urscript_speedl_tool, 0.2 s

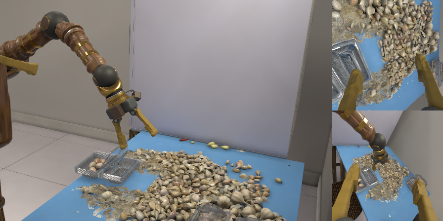R -342 222 970, 89 33 32, 40 -21 -89, 100. L -64 445 1063, 50 85 -17, 80 -52 -28, 100. Camera 589, 2 31 95, 100 -5 0

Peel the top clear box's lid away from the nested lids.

speedl(in_tool([0.000, 0.000, 0.000, 0.00, 0.00, 0.00]), a=5) # right
rq_move(0) # right
speedl(in_tool([0.001, -0.068, -0.075, 0.00, 0.00, 0.00]), a=5) # left
rq_move(0) # left
